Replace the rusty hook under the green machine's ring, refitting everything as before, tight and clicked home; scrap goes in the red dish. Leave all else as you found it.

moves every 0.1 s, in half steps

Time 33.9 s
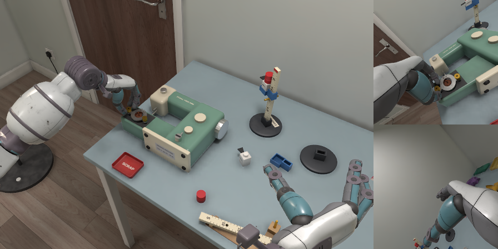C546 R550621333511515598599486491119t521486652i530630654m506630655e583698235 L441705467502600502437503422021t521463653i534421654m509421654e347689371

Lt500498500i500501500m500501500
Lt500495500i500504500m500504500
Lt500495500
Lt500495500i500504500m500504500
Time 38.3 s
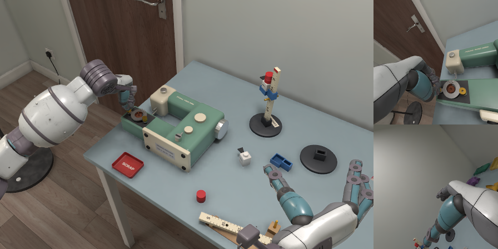C546 R550621333511515598599486491119t521486652i530630654m506630655e583698235 L441703467501600502490502401000t523448650i533436653m508438651e352689372

Lt498513502i501487501m501484503
Lt498516503i501487501m501483503
Li500489501
Lm500496501
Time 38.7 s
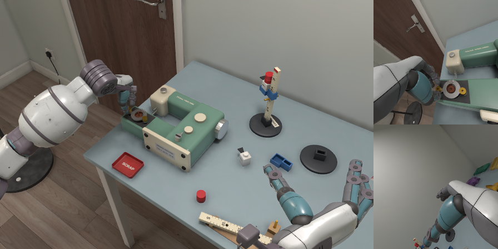C546 R550621333511515598599486491119t521486652i530630654m506630655e583698235 L441703467501600502490502401021t521463653i534422654m509421654e352689372

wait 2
Lt501499500i500501500
hold
L500502500500504500500
L502506501500510500500
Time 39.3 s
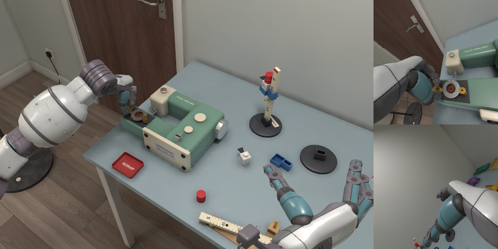C546 R550621333511515598599486491119t521486652i530630654m506630655e583698235 L441703467501600502488503401021t521463653i534421655m509421654e352689372

L502508501500518500500
L500506500500526500500
L497504500500530500500
L499502502500532500500
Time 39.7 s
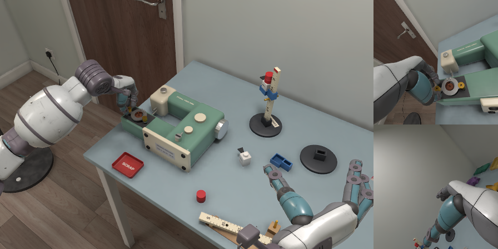C546 R550621333511515598599486491119t521486652i530630654m506630655e583698235 L441704467500600502473502404021t521463653i534421655m509421654e349689371

L499502502500528500500
L500502500498518499500
L500502500498510499500
hold
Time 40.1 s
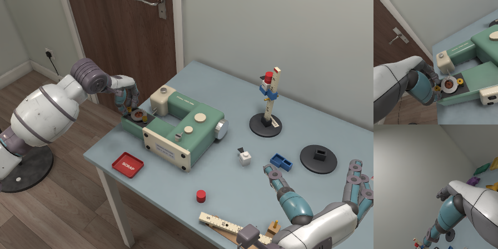C546 R550621333511515598599486491119t521486652i530630654m506630655e583698235 L441705467501600502458502409021t521463653i534421655m509421654e348689371

hold
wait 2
L488500516
L484500528
L517500511
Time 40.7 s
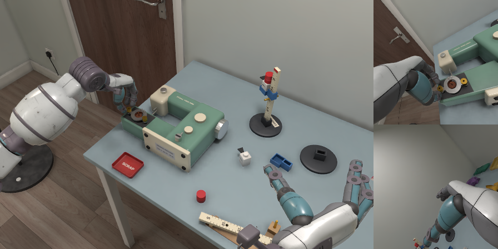C546 R550621333511515598599486491119t521486652i530630654m506630655e583698235 L439704470501600502458502409021t522463653i534421655m509421654e349689371

L554502479e522502507
L543502455
L504502455t503495500
L453500486
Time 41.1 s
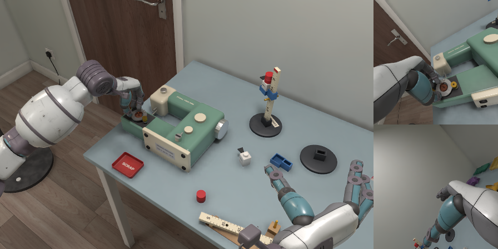C546 R551621333511515598599486491119t521486652i530630654m506630655e583698235 L445705465501600502459502409023t521464653i534420655m509421654e349689371

L431500517
L453500542m500506499
L498502544t500501500
L547502514500502500500m500501500
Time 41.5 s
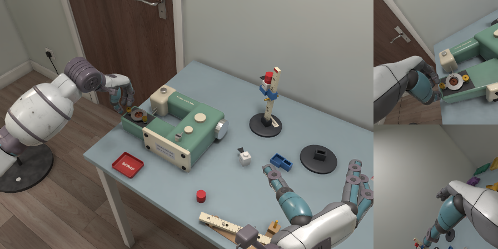C546 R550621333511515598599486491119t521486652i530630654m506630655e583698235 L437704470501600501458502409021t522463653i534421655m509422655e347689371

L568500484m500499500
L537500475t501499500m500499500
L494502488t503494499
L474502498
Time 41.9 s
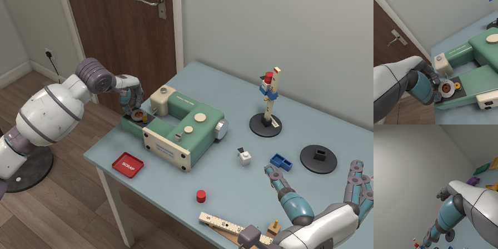C546 R551621333511515598599486491119t521486652i530630654m506630655e583698235 L444704467501600502458502409022t521464653i534421655m509421655e350690372

L480500500t500499500
L490498500
hold
hold
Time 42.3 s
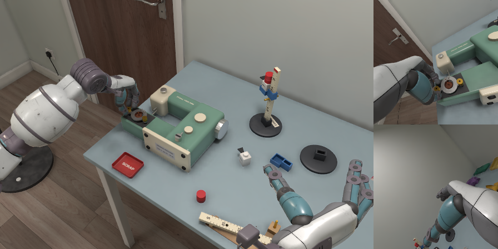C546 R550621333511515598599486491119t521486652i530630654m506630655e583698235 L441704467501600502458502409021t522463653i534421655m509421655e348690371

hold
hold
L500500500500512500500e494496498
L500502500500526500500
L499502502500534500500
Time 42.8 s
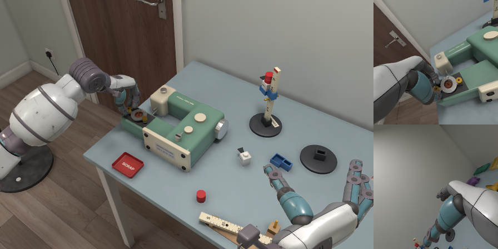C546 R550621333511515598599486491119t521486652i530630654m506630655e583698235 L441704467501600502453502412021t522463653i534421655m509421655e348689371

L500502500500532500500
L500500500501520498500
hold
hold
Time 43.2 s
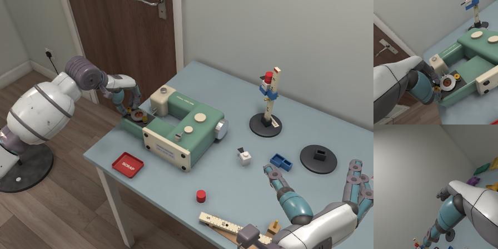C546 R550621333511515598599486491119t521486652i530630654m506630655e583698235 L441705467502600502437503422021t522463653i534421655m509421655e347689371

Lt500498500i500502500m500502500
Lt500495500i500505500m500506500
Li500505500
Lt500495500i500506500m500506500
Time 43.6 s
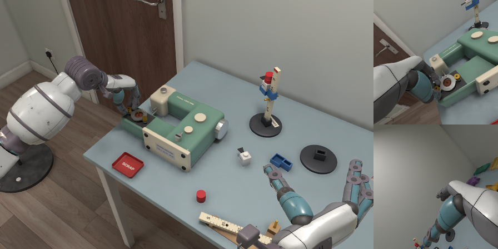C546 R550621333511515598599486491119t521486652i530630654m506630655e583698235 L441705467502600502437503422013t522460654i534426655m509426655e347689371

Lt500501500i500506500m500506500
Li500506500m500506500
Lt500498499i500502499m500501499
Lt501487497i499503499m500503498
